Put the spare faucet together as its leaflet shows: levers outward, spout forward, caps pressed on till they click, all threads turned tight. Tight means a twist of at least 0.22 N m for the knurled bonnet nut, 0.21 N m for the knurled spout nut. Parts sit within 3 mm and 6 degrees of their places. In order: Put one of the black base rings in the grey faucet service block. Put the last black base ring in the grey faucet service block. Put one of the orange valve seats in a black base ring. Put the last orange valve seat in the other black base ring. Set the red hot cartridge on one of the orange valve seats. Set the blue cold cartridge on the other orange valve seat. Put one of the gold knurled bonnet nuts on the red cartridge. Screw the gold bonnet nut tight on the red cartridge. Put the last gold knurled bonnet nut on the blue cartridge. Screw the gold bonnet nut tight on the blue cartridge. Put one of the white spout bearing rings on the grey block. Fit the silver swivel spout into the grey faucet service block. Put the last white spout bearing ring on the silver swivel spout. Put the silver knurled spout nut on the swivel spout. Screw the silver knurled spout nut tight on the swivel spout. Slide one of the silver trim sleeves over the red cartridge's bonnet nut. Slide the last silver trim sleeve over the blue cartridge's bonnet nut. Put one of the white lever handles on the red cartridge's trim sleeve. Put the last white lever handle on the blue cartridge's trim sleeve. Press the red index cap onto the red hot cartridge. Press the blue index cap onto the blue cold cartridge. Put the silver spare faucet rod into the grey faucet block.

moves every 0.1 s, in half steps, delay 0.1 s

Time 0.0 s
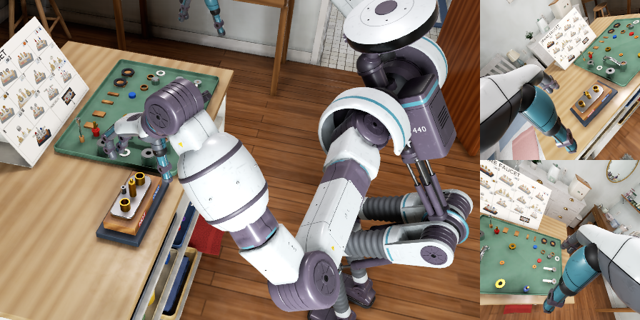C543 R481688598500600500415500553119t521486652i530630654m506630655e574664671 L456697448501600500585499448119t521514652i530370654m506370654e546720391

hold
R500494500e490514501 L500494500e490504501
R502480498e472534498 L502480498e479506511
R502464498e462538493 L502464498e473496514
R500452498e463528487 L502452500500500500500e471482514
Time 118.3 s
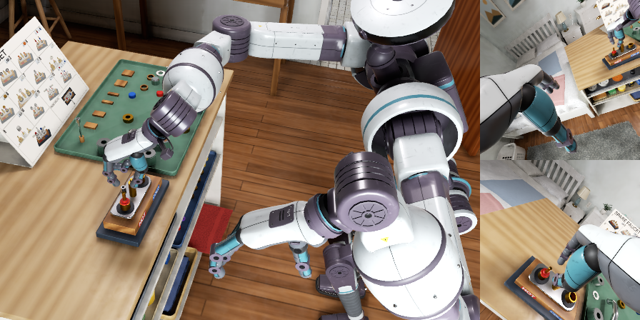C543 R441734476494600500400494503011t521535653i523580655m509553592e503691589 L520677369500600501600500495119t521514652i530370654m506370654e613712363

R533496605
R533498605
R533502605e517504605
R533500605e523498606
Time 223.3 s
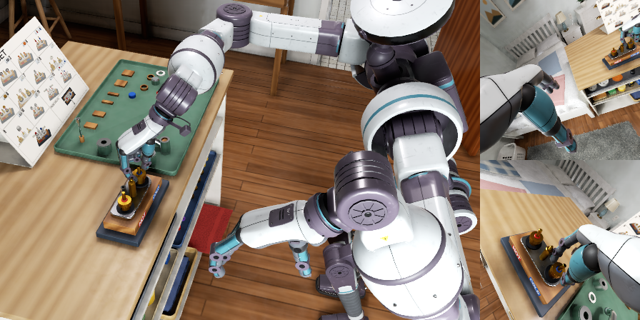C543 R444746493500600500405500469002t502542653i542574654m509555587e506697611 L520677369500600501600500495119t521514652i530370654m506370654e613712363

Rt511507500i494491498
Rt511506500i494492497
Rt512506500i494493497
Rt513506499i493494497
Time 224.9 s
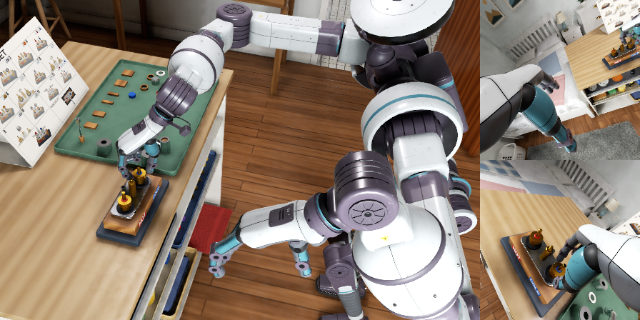C543 R444746492500600500405500469018t509531654i535584655m509555587e506697611 L520677369500600501600500495119t521514652i530370654m506370654e613712363

Rt491511499i508490499
Rt502512499i499489498
Rt509512500i494488498
Rt512508500i494491498
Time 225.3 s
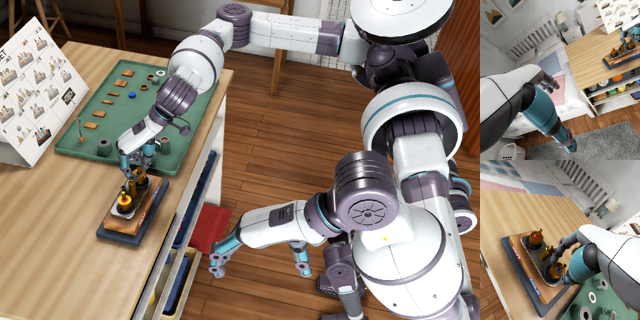C543 R444746493500600500405500469002t502542653i541573654m509555587e506697611 L520677369500600501600500495119t521514652i530370654m506370654e613712363

hold
R500502500t511506500i494493498
Rt512505499i493494497
Rt514505499i492494497
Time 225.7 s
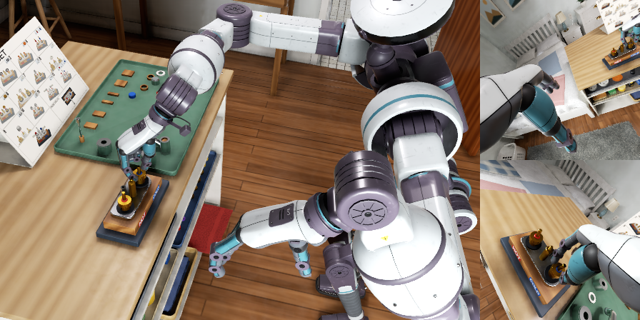C543 R444746492500600500405500469005t505540654i538575655m509555587e506697611 L520677369500600501600500495119t521514652i530370654m506370654e613712363

Rt515506498i491494496
Rt515508498i491493497
Rt515510497i492492497
Rt513511497i494490497
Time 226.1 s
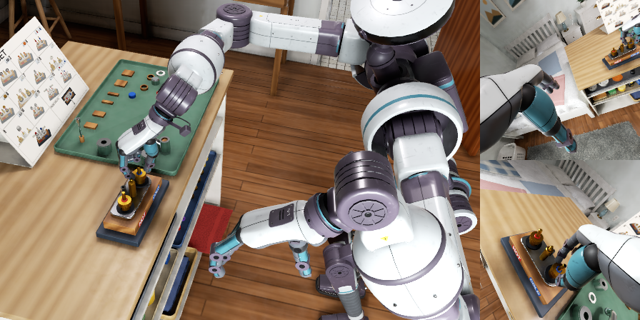C543 R444746492500600500405500469014t515534654i528581655m509555587e506697611 L520677369500600501600500495119t521514652i530370654m506370654e613712363

Rt506500500i495501500
Rt503498500i497503500
Rt501496500i499505500
Rt498497500i502503500
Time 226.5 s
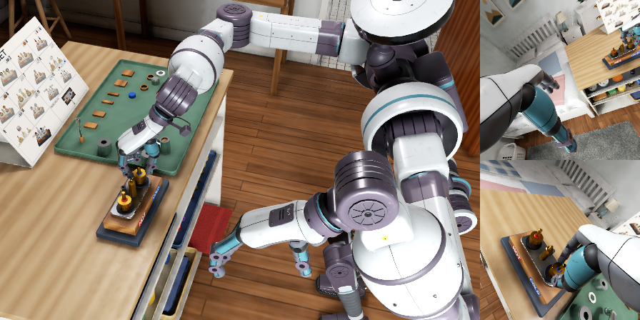C543 R444746493500600500405500469018t521531654i523585655m509555587e506697611 L520677369500600501600500495119t521514652i530370654m506370654e613712363

Rt491499500i510500500
Rt483505500i516495500
Rt481510500i518491500
Rt488511499i512490499
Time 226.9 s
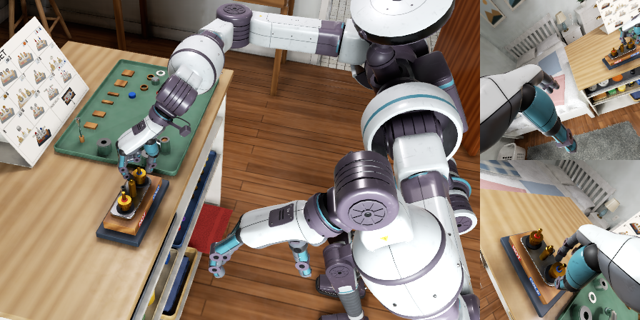C543 R444746493500600500405500469015t505533654i539582655m509555587e506697611 L520677369500600501600500495119t521514652i530370654m506370654e613712363

Rt498511500i503490499
Rt507512500i495489498
Rt510512499i493488497
Rt511507500i494492498
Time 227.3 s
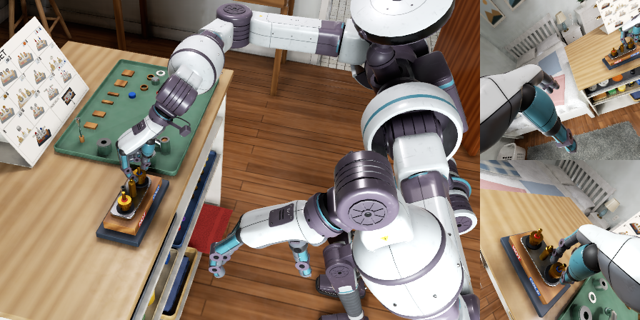C543 R444746493500600500405500469002t503542654i541573654m509555587e506697611 L520677369500600501600500495119t521514652i530370654m506370654e613712363

Ri494493498
Rt512506499i493494497
Rt513506499i492494497
Rt515506498i492494497
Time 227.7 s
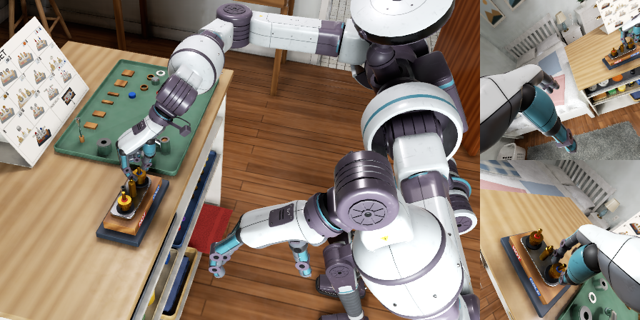C543 R444746492500600500405500469007t506539654i537576655m509555587e506697611 L520677369500600501600500495119t521514652i530370654m506370654e613712363

Rt515508498i492493497
Rt515509497i492492497
Rt513511497i493491497
Rt511512497i495490497
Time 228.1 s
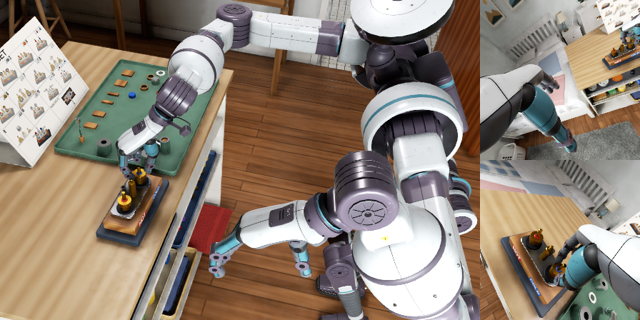C543 R444746492500600500405500469014t518534654i527581655m509555587e506697611 L520677369500600501600500495119t521514652i530370654m506370654e613712363

Rt503499499i496502499
Rt501496499i498505499
Rt499496500i500505500
Rt493498500i506502500
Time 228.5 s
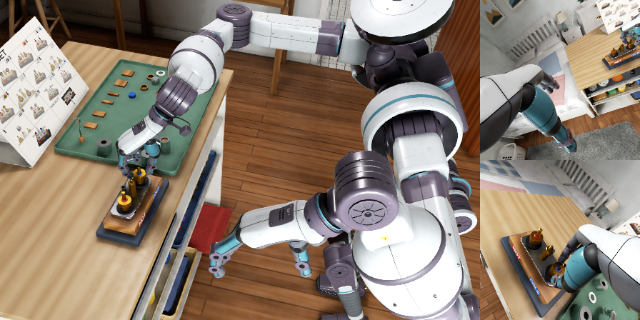C543 R444746493500600500405500469020t521530653i523586654m509555587e506697611 L520677369500600501600500495119t521514652i530370654m506370654e613712363

Rt486503500i514497500
Rt481508500i518492500
Rt484510500i516490500
Rt493511500i506490500
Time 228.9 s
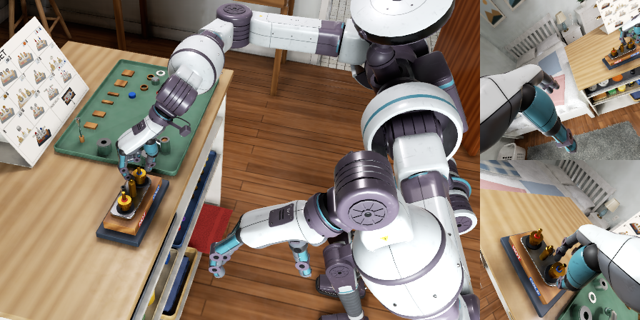C543 R444746493500600500405500469012t502535654i542580655m509555587e506697611 L520677369500600501600500495119t521514652i530370654m506370654e613712363

Rt504512499i498489498
Rt510513499i493488497
Rt512508500i494491498
Rt511506500i494492498
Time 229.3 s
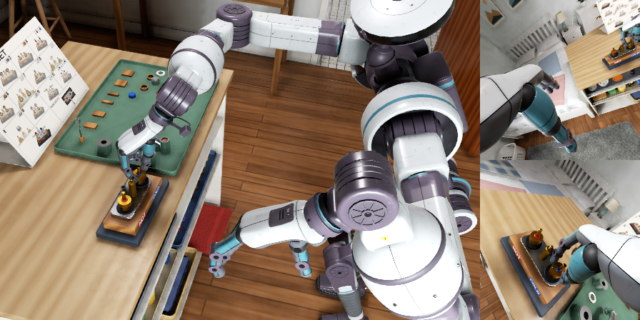C543 R444746493500600500405500469002t503542653i541573654m509555587e506697611 L520677369500600501600500495119t521514652i530370654m506370654e613712363

Rt511506500i493493498
Rt512506499i492494497
Rt514506498i492494496
Rt515507498i492493496
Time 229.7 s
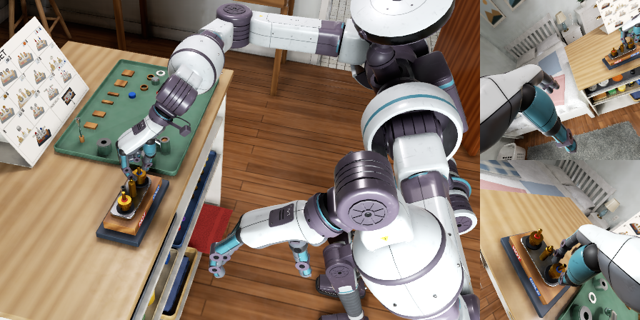C543 R444746492500600500405500469008t507538654i535577655m509555587e506697611 L520677369500600501600500495119t521514652i530370654m506370654e613712363

Rt515509497i492492496
Rt514510497i492491497
R500500500t512512497i494490497
Rt505500500i495501500
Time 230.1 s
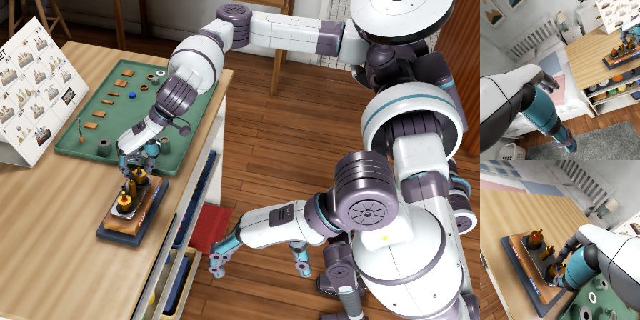C543 R444746492500600500405500469015t519533654i525582655m509555587e506697611 L520677369500600501600500495119t521514652i530370654m506370654e613712363

Rt503497500i498503500
Rt501496500i499505500
Rt497497500i504503500
Rt489501500i511500500
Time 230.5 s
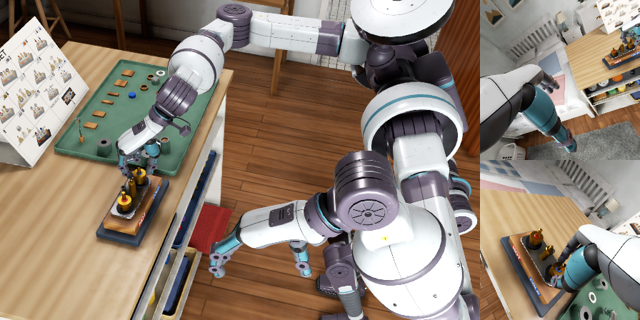C543 R444746493500600500405500469021t521530654i524586655m509555587e506697611 L520677369500600501600500495119t521514652i530370654m506370654e613712363

Rt482506500i517494500
Rt482510500i517490500
Rt489511499i510490499
Rt500511499i501490498
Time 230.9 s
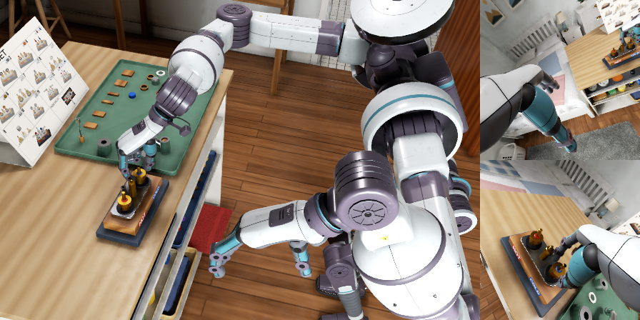C543 R444746493500600500405500469009t501537654i543577655m509555587e506697611 L520677369500600501600500495119t521514652i530370654m506370654e613712363

Rt508512499i494488497
Rt510512499i493489497
Rt510507500i494492498
Rt511506500i494493498
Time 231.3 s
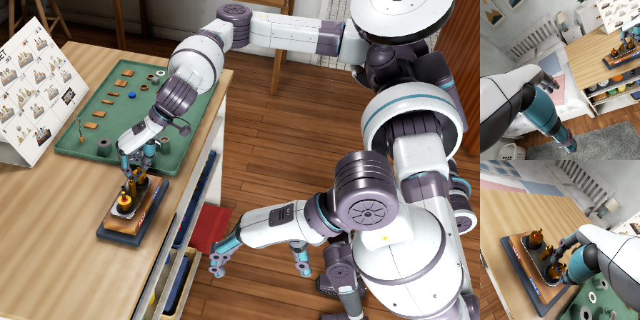C543 R444746493500600500405500469002t503542653i540573654m509555587e506697611 L520677369500600501600500495119t521514652i530370654m506370654e613712363

Rt512505500i493494498
Rt513506499i492494497
Rt515507498i492494497
Rt515508498i492493497
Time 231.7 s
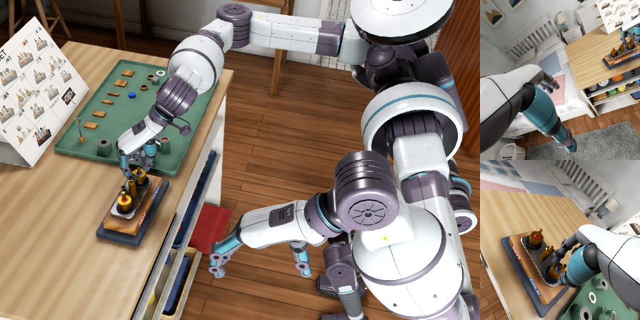C543 R444746492500600500405500469009t509537654i534578655m509555587e506697611 L520677369500600501600500495119t521514652i530370654m506370654e613712363

Rt515509497i492492497
Rt513511497i493491497
hold
Rt503498500i497503500
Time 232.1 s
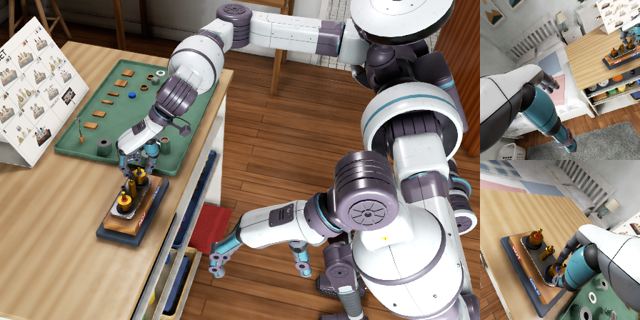C543 R444746492500600500405500469015t520533654i524581655m509555587e506697611 L520677369500600501600500495119t521514652i530370654m506370654e613712363

Rt501496500i499505500
Rt499496500i502505500
Rt492498500i508502500
Rt485503500i515497500
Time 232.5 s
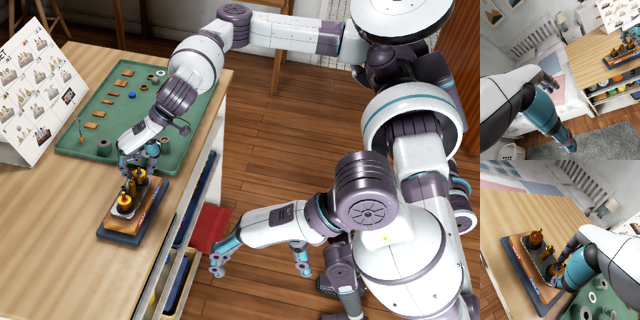C543 R444746493500600500405500469021t519529654i526586655m509555587e506697611 L520677369500600501600500495119t521514652i530370654m506370654e613712363

Rt481509500i518491500
Rt486511499i513490499
Rt495512499i504490499
Rt505512499i496489498
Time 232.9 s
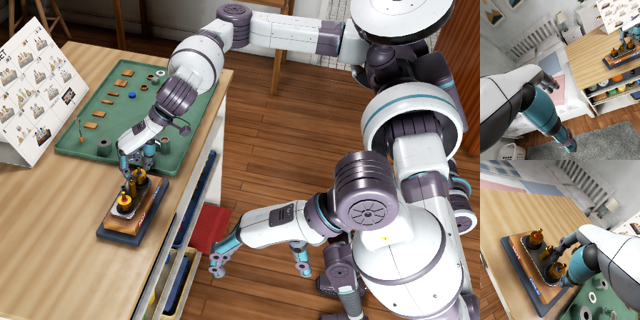C543 R444746493500600500405500469006t501540653i543576654m509555587e506697611 L520677369500600501600500495119t521514652i530370654m506370654e613712363

Rt510512499i493488497
Rt511507500i494492498
Rt511506500
Rt512506500i494493498
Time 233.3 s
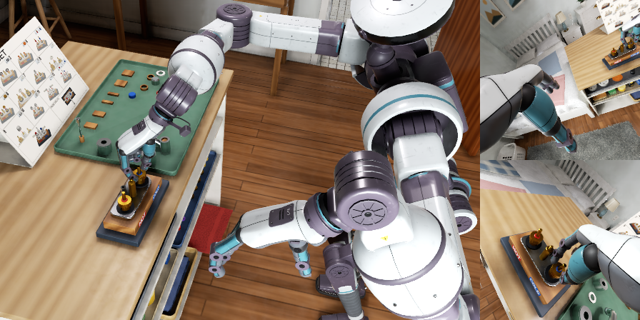C543 R444746493500600500405500469003t504541653i540574654m509555587e506697611 L520677369500600501600500495119t521514652i530370654m506370654e613712363

R500502500t513506499i493494497
Rt514506498i492494497
Rt515507498i491493497
Rt515509498i491492497
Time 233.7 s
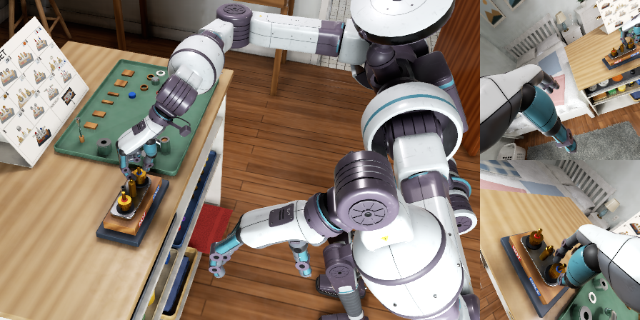C543 R444746492500600500405500469011t510536654i533579655m509555587e506697611 L520677369500600501600500495119t521514652i530370654m506370654e613712363

Rt514510497i492491497
Rt512512497i495490497
Rt505499499i496501499
Rt502497500i499504500
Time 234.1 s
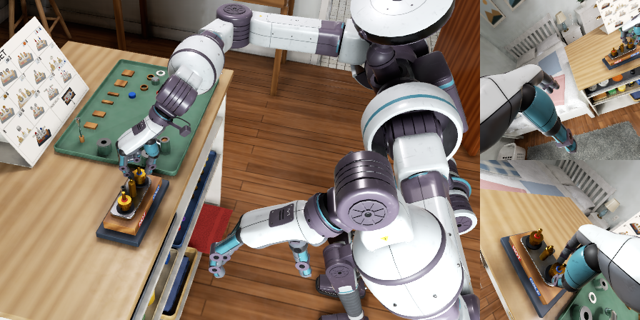C543 R444746493500600500405500469016t521533654i524582655m509555587e506697611 L520677369500600501600500495119t521514652i530370654m506370654e613712363

Rt500496500i500505500
Rt495498500i505503500
Rt487501500i512499500
Rt481507500i517493500
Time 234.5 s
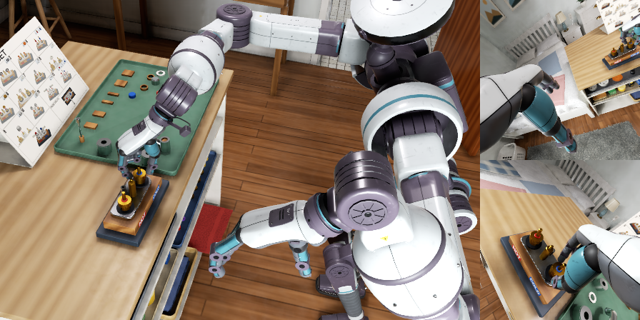C543 R444746493500600500405500469021t516530654i528586655m509555587e506697611 L520677369500600501600500495119t521514652i530370654m506370654e613712363

Rt483510500i516490500
Rt491511499i508490499
Rt502512499i499489498
Rt509513499i494488497
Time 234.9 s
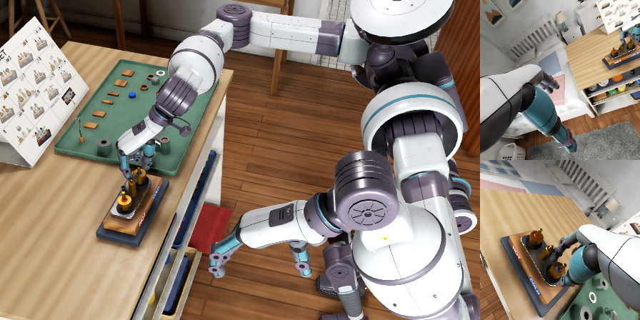C543 R444746493500600500405500469003t501541653i543574654m509555587e506697611 L520677369500600501600500495119t521514652i530370654m506370654e613712363

Rt512508500i494491498
Ri494492498
Rt511506500i494493498
Rt512506499i493494497
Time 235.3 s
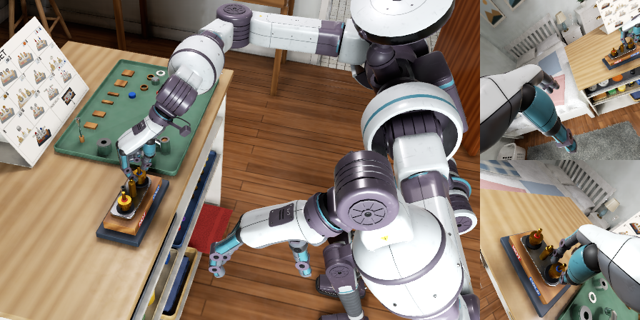C543 R444746493500600500405500469003t504541654i539574655m509555587e506697611 L520677369500600501600500495119t521514652i530370654m506370654e613712363

Rt513506499i492494497
Rt514507498i491494497
Rt515508498i491493497
Rt514510497i492491497
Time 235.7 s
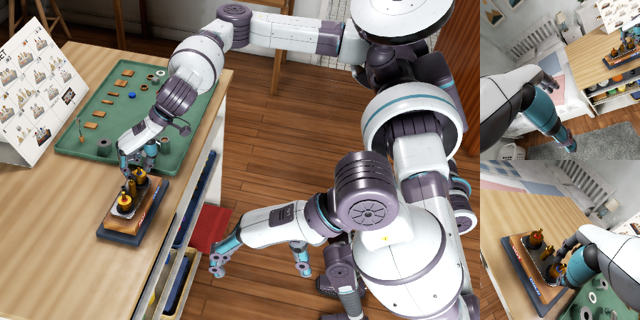C543 R444746492500600500405500469012t512535654i531580655m509555587e506697611 L520677369500600501600500495119t521514652i530370654m506370654e613712363

Rt513511497i494490497
Rt506500499i495501499
Rt503498500i498503500
Rt501496500i500505500
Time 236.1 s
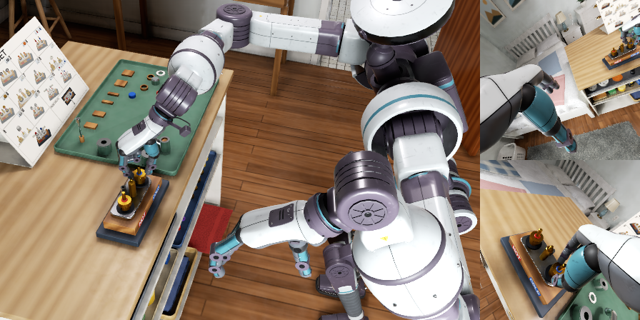C543 R444746493500600500405500469017t521532654i523583654m509555587e506697611 L520677369500600501600500495119t521514652i530370654m506370654e613712363

Rt498497500i503504500
Rt490499500i509501500
Rt483505500i516495500
Rt481510500i517490500
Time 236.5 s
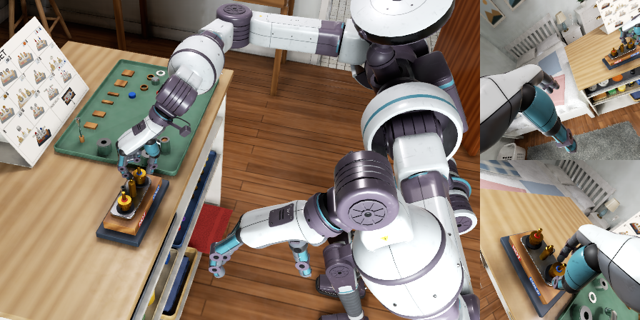C543 R444746493500600500405500469020t512530654i532585655m509555587e506697611 L520677369500600501600500495119t521514652i530370654m506370654e613712363

Rt488511499i512490499
Rt498511499i503490499
Rt507512500i496489498
Rt510512499i493488497
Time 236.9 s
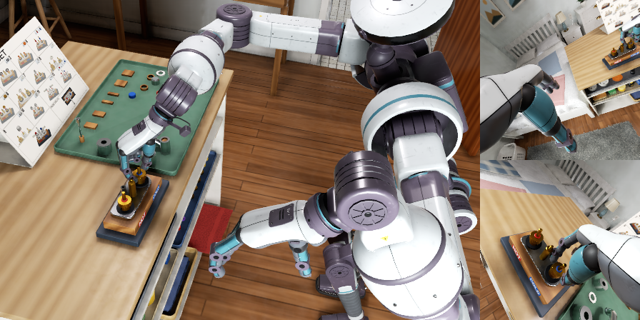C543 R444746493500600500405500469002t502542653i542573654m509555587e506697611 L520677369500600501600500495119t521514652i530370654m506370654e613712363

Rt511507500i494492498
Ri494493498
Rt512505499i493494497
Rt513506499i492494497
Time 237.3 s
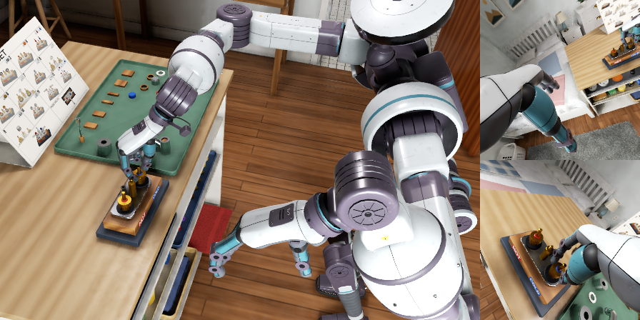C543 R444746493500600500405500469004t505541654i539575655m509555587e506697611 L520677369500600501600500495119t521514652i530370654m506370654e613712363

Rt514506498i491494496
Rt515508498i491493497
Rt515509497i492492497
Rt513511497i493490497
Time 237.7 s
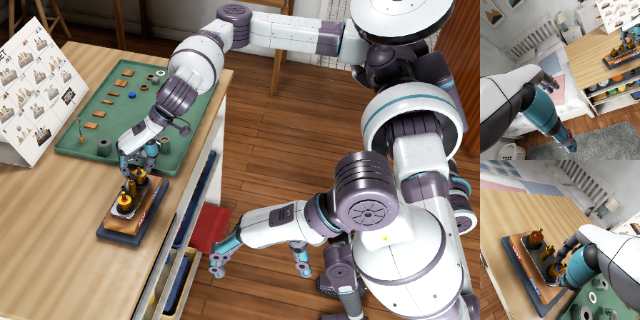C543 R444746492500600500405500469013t514534654i529581655m509555587e506697611 L520677369500600501600500495119t521514652i530370654m506370654e613712363

Rt511512497
Rt504499500i496502500
Rt502496500i499505500
Rt500496500i501505500
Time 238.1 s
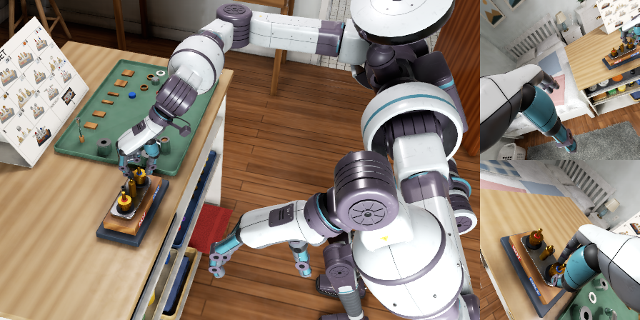C543 R444746493500600500405500469018t521531654i523584655m509555587e506697611 L520677369500600501600500495119t521514652i530370654m506370654e613712363

Rt494498500i507502500
Rt486503500i514497500
Rt481508500i518492500
Rt483510499i515490499
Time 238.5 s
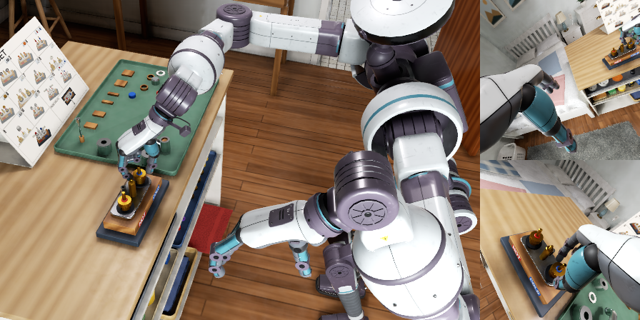C543 R444746493500600500405500469017t509532654i537583655m509555587e506697611 L520677369500600501600500495119t521514652i530370654m506370654e613712363

Rt493511499i506490499
Rt503512499i497489498
Rt510513500i493488498
Rt511508500i493491498
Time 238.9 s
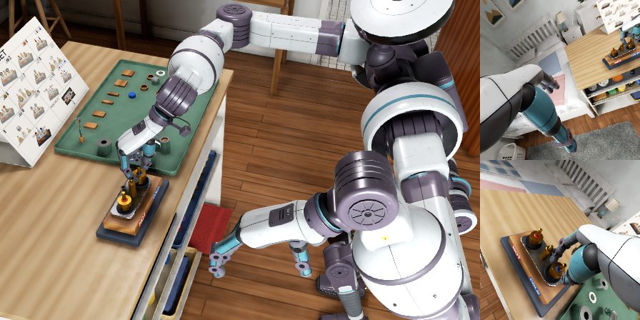C543 R444746493500600500405500469002t502542653i542573654m509555587e506697611 L520677369500600501600500495119t521514652i530370654m506370654e613712363

Rt511507500i494492498
R500502500t511506499i494493497
Rt512506499i493494497
Rt514506499i492494497
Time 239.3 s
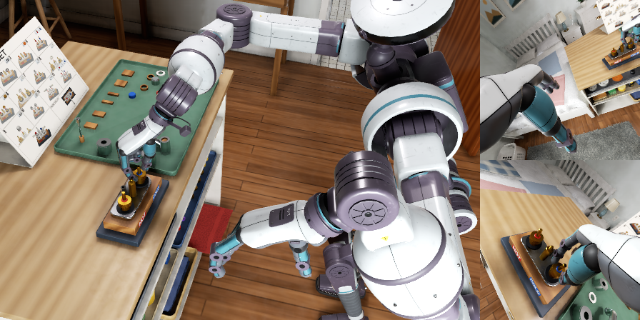C543 R444746492500600500405500469005t506540653i538575655m509555587e506697611 L520677369500600501600500495119t521514652i530370654m506370654e613712363

Rt515507498i491494497
Rt515508498i492492497
Rt514510497i493491497
Rt512511497i495490497
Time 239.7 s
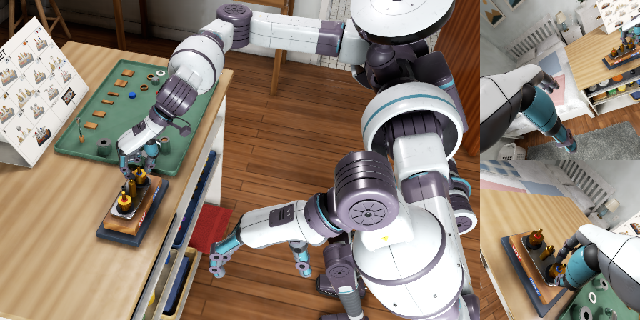C543 R444746492500600500405500469014t516534654i528581655m509555587e506697611 L520677369500600501600500495119t521514652i530370654m506370654e613712363

Rt505499499i495501499
Rt502497500i497504500
Rt501496500i499505500
Rt497497500i504503500
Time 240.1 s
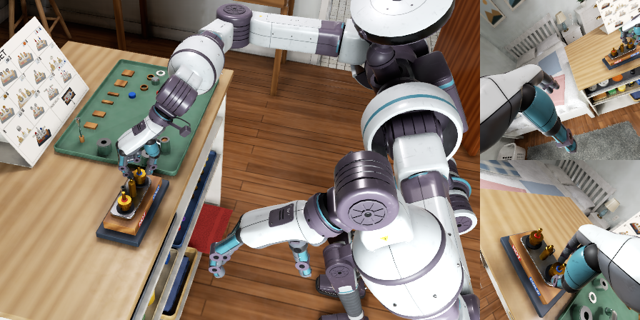C543 R444747493500600500405500469019t521531654i523585655m509555587e506697611 L520677369500600501600500495119t521514652i530370654m506370654e613712363

Rt489500500i511500500
Rt482506500i517494500
Rt482510500i517491500
Rt489511499i510490499
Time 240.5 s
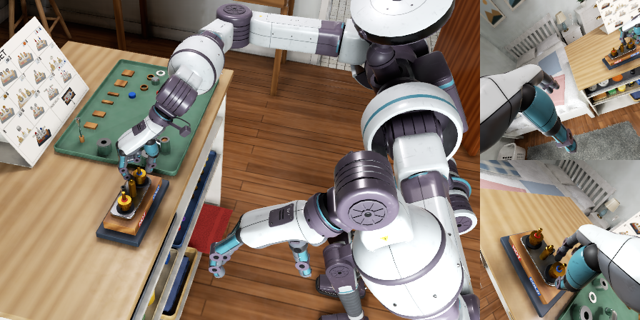C543 R444747493500600500405500469014t505534654i540581655m509555587e506697611 L520677369500600501600500495119t521514652i530370654m506370654e613712363

Rt500512499i501490498
Rt508513499i494488497
Rt510512499i493488497
Rt510507500i494492498
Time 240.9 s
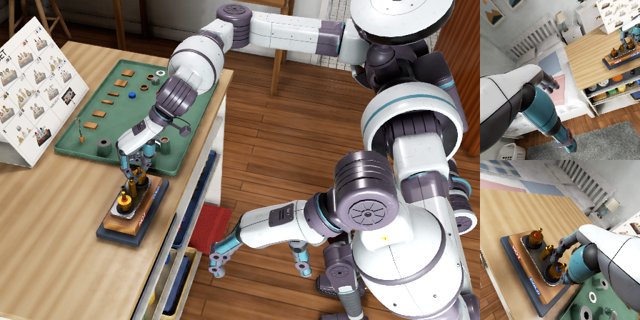C543 R444746493500600500405500469001t503543653i541573654m509555587e506697611 L520677369500600501600500495119t521514652i530370654m506370654e613712363

Rt511506500i494493498
Rt512505499i493494497
Rt514505499i492494497
Rt515506498i492494497
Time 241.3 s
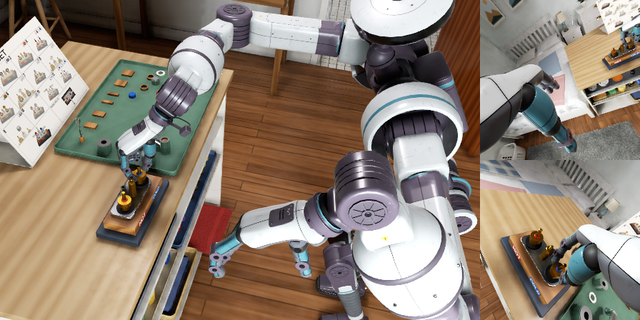C543 R444746493500600500405500469007t507539653i537577654m509555587e506697611 L520677369500600501600500495119t521514652i530370654m506370654e613712363

Rt515508498i491493497
Rt515510497i492492497
Rt513511497i493490497
Ri496489497
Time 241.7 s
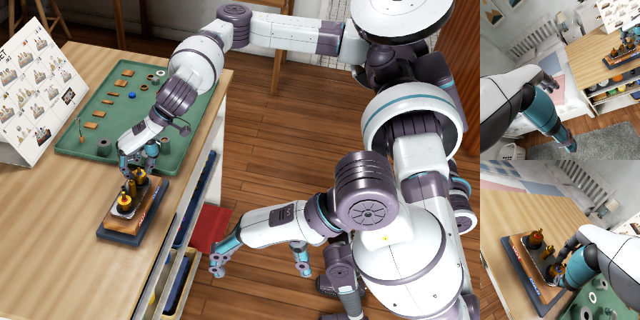C543 R444746493500600500405500469014t518534654i526582655m509555587e506697611 L520677369500600501600500495119t521514652i530370654m506370654e613712363

Rt504498500i497502500
Rt501496500i499505500
Rt498496500i501505500
Rt492499500i508502500
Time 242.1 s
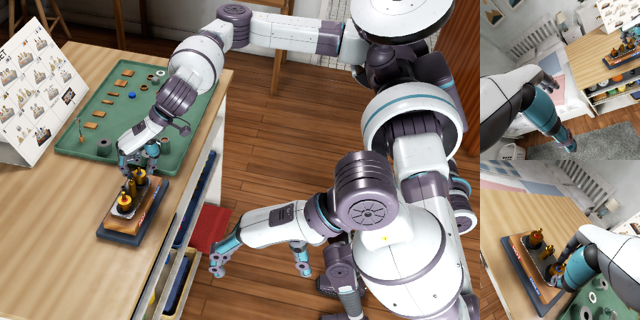C543 R444746493500600500405500469020t521530654i524586655m509555587e506697611 L520677369500600501600500495119t521514652i530370654m506370654e613712363

Rt484504500i515496500
Rt481509500i518491500
Rt486511499i513490499
Rt496511499i504490499
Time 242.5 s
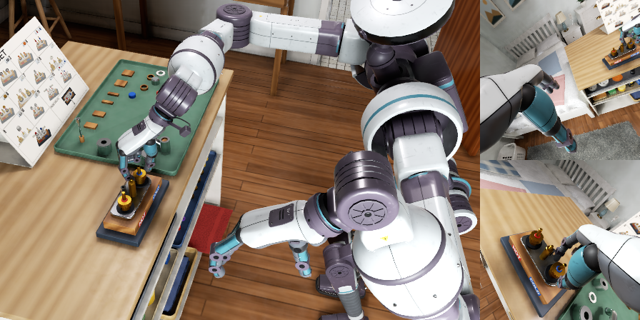C543 R444747493500600500405500469010t502536654i542579655m509555587e506697611 L520677369500600501600500495119t521514652i530370654m506370654e613712363

Rt505512499i496489498
Rt510512499i493488497
Rt511507500i494491498
Rt511506500i495492498
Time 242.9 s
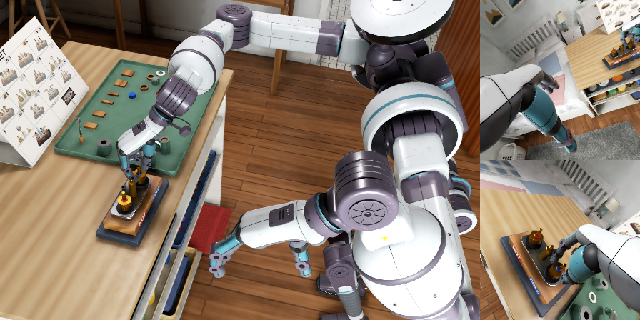C543 R444746493500600500405500469002t503542653i541574654m509555587e506697611 L520677369500600501600500495119t521514652i530370654m506370654e613712363

Rt512506500i494493498
Rt512506499i492494497
R500502500t513506498i491494496
Rt515507497i491493496
